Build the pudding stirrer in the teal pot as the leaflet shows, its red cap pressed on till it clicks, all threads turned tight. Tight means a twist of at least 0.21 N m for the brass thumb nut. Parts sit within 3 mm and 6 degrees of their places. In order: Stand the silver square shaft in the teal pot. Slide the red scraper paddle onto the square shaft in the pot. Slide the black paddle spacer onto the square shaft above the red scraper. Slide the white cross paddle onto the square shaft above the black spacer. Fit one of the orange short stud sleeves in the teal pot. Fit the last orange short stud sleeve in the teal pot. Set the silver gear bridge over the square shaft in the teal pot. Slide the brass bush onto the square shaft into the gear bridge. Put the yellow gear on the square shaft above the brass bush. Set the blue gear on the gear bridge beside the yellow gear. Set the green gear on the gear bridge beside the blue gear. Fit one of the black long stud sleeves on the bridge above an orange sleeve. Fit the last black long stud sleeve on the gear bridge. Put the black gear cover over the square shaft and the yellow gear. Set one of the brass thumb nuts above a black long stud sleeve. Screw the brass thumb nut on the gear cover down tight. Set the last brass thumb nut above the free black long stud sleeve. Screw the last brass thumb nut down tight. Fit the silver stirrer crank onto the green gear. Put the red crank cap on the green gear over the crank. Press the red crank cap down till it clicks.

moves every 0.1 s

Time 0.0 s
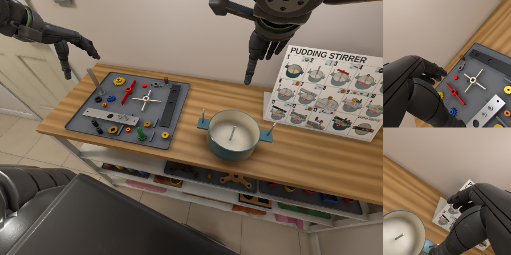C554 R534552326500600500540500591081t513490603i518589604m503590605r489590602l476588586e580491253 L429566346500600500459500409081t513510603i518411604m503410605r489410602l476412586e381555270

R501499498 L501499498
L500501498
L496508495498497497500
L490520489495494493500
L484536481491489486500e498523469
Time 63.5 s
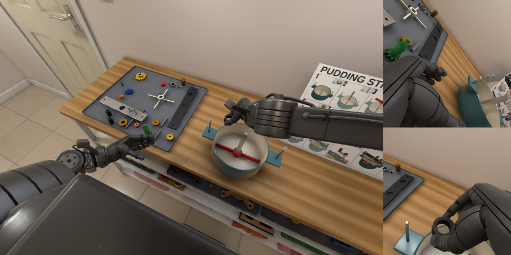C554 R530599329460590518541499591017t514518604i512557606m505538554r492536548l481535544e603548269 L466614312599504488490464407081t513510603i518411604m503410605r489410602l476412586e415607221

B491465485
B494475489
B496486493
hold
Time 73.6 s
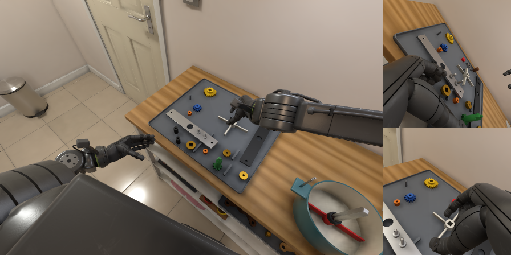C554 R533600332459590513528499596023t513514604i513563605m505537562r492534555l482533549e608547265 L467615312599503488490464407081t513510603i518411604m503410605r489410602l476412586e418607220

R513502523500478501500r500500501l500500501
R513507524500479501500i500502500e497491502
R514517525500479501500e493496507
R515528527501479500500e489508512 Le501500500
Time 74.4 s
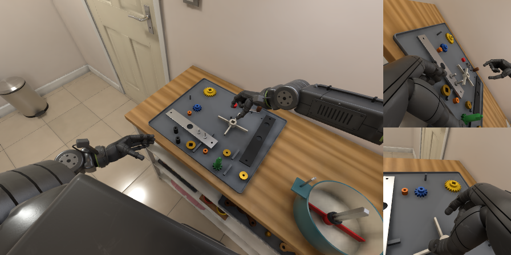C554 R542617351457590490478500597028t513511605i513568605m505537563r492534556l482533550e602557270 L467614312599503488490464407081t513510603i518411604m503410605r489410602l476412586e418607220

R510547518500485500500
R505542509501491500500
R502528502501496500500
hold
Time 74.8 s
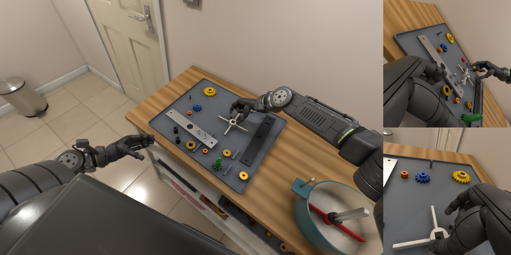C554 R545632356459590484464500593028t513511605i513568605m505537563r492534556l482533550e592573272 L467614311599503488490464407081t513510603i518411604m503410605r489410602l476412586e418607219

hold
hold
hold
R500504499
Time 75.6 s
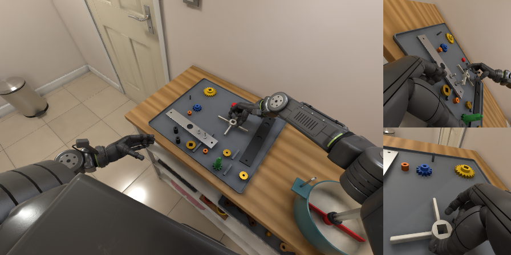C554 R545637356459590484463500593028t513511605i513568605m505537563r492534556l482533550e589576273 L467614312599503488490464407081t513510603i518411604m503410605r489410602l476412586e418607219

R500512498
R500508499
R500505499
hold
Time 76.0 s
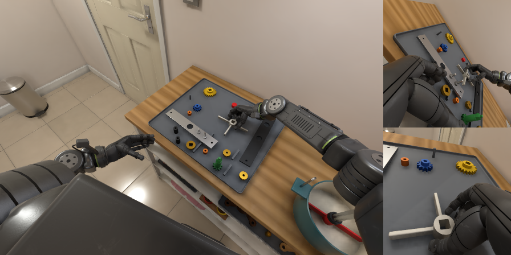C554 R545640356459590484463500593028t513511605i513568605m505537563r492534556l482533550e588578273 L467614312599503488490464407081t513510603i518411604m503410605r489410602l476412586e418607220

hold
hold
Rt500506500i500495500
hold
Ri500495500
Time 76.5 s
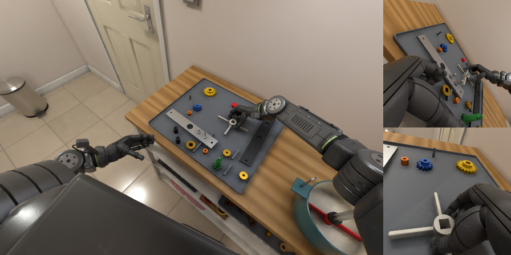C554 R545640356459590484463500593022t513516605i513563605m505537563r492534556l482533550e587579273 L467614312599503488490464407081t513510603i518411604m503410605r489410602l476412586e418607220

Rt500505500i500495500
Rt500504500
Rt500504500i500496500
Rt500505500i500496500
Rt500502500i500499500
Rt500508498i500493498m500500499r500500499l500500499
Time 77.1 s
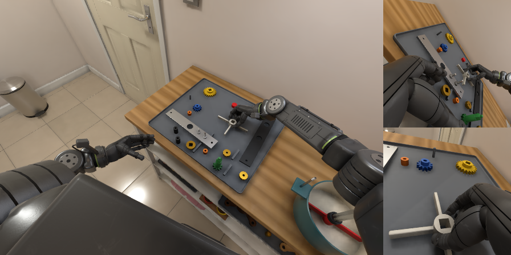C554 R545640356459590484463500593016t513520605i513560606m505537563r492534556l482533550e587579273 L467614312599503488490464407081t513510603i518411604m503410605r489410602l476412586e418607220

Rt501514496i502486496m500500497r500500497l501500498
Rt501518495i502482495
Rt501517495m500500497r500500498l501500498
Rt501518495i502482495m500500497r500500498l501500498
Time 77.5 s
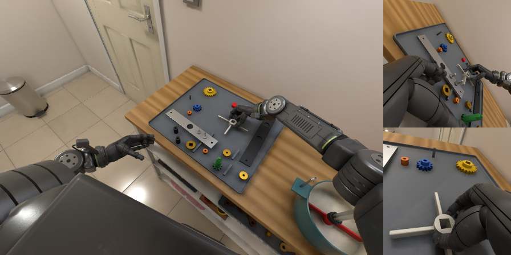C554 R545640356459590484463500593014t513521605i512558605m505537559r492534553l483533548e587579273 L467614312599503488490464407081t513510603i518411604m503410605r489410602l476412586e418607219

Rr500500498
R500493498m500500497r500500498l500500498
R500481498e509485501
R498465496m500500497r500500498l500500498
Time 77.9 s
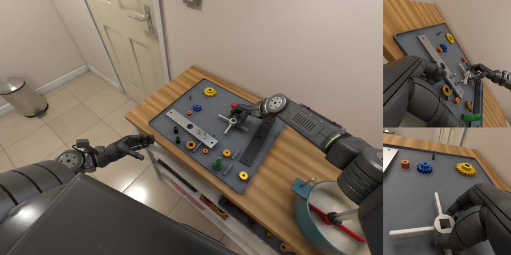C554 R545637356459590484463500593014t513521605i512558605m506537556r492534551l482533546e589577273 L467614311599503488490464407081t513510603i518411604m503410605r489410602l476412586e418607219

R495451490500499500500
R491442483500498500500m500500498r500500498l500501498
R488438477499496500500
R486436474499495501500e524460491
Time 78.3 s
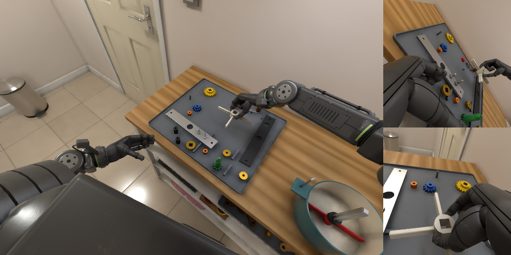C554 R541615349460590483460500592014t513521605i512558605m506537553r492534549l482534544e600562270 L467614312599503488490464407081t513510603i518411604m503410605r489410602l476412586e418607220

R484437473499494501500m500501499r500501499l500501499e520459490
R482440470500494501500e516462492
R479445465500492500500
R477459461499491500500
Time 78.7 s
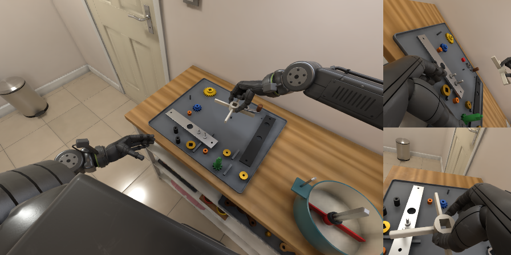C554 R535598340461590480454500589014t513521605i512558605m506538553r492535548l482535543e605551267 L467614312599503488490464407081t513510603i518411604m503410605r489410602l476412586e418607220

R475475458499490500500r499501499
R479490465499491500500
R488497478
R495499491
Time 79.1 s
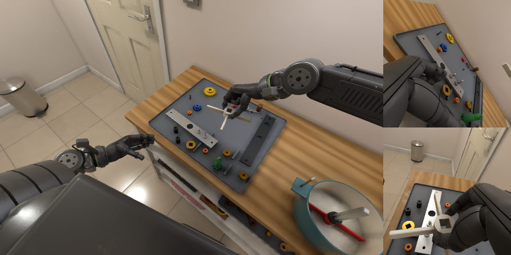C554 R529594330463590477447500585014t513521605i512558605m506538553r491535547l482535543e607547265 L467614312599503488490464407081t513510603i518411604m503410605r489410602l476412586e418607220

hold
hold
hold
B499497498
B496489493
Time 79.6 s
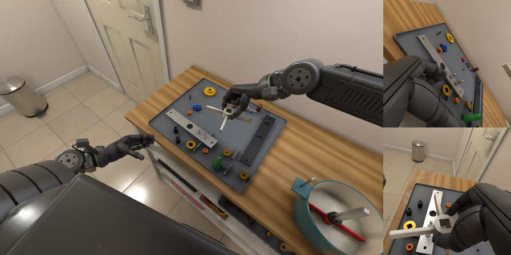C554 R529594330463590476446501584014t513521605i512558605m506538553r491535547l482535543e607547265 L467614311599503488490464407081t513510603i518411604m503410605r489410602l476412586e418607219

B492477485
B488464476
R505498495501500501500 B485454469
B482446464
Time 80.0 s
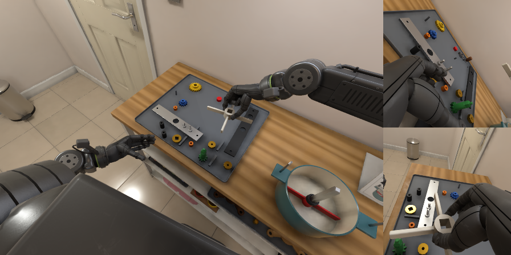C554 R530594329463590476446501584014t513521605i512558605m506538553r491535547l482535543e609547263 L468614311599503488490464407081t513510603i518411604m503410605r489410602l476412586e419607218

B479441461
B478439459
B478440459
B479442461
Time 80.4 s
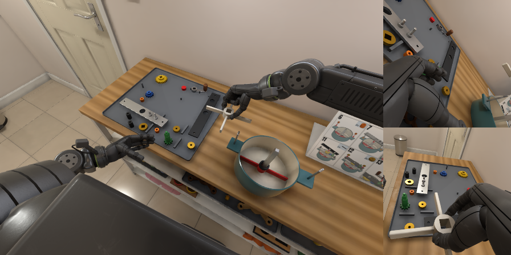C554 R529593330463590476446500584014t513521605i512558605m506538553r491535547l482535543e610548261 L466614311599503488490464407081t513510603i518411604m503410605r489410602l476412586e420607219

B481447465
B484455470
B488465476
B492477484
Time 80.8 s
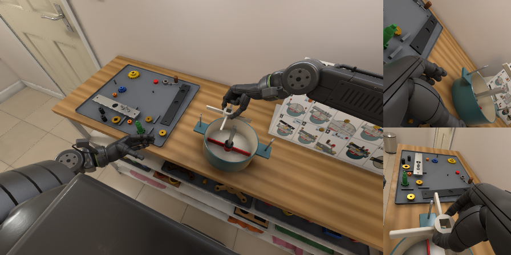C554 R528593330463590477446500584014t513521605i512558605m506538553r491535547l482535543e606548265 L466614312599504488490464407081t513510603i518411604m503410605r489410602l476412586e417607221

B496489492
hold
R497500501
hold
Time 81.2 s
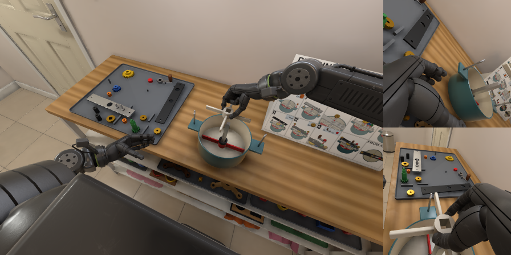C554 R529594330463590476446500584014t513521605i512558605m506538553r491535547l482535543e607548265 L467614312599503488490464407081t513510603i518411604m503410605r489410602l476412586e418607220

hold
hold
R505506497501499501500
R508514497503498501500
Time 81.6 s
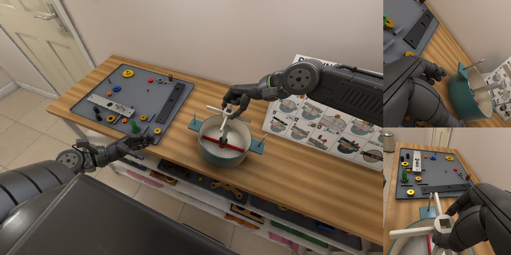C554 R529594330463590476446500584014t513521605i512558605m506538553r491535547l482535543e607548265 L467614312599503488490464407081t513510603i518411604m503410605r489410602l476412586e418607220

R508521497503497501500
R507522497
R504516497
hold
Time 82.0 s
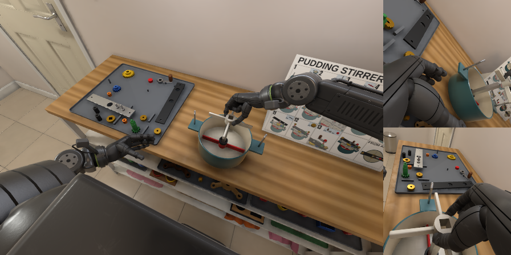C554 R532601329463590478444497583014t513521605i512558605m506538553r491535547l482535543e609554263 L467614312599503488490464407081t513510603i518411604m503410605r489410602l476412586e418607220

hold
hold
hold
R499501500
R498503501500501500500
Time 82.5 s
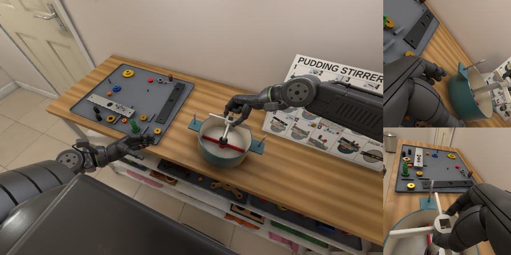C554 R532602329463590478444497583014t513521605i512558605m506538553r491535547l482535543e609554263 L467614312599503488490464407081t513510603i518411604m503410605r489410602l476412586e418607220

R498504501
R499504500
R500504499
R500504498
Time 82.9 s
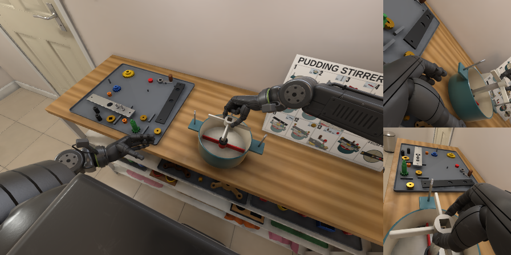C554 R531604330462590478445497583014t513521605i512558605m506538553r491535547l482535543e608555263 L467614312599503488490464407081t513510603i518411604m503410605r489410602l476412586e418607220

R500504498
R500504499
hold
hold
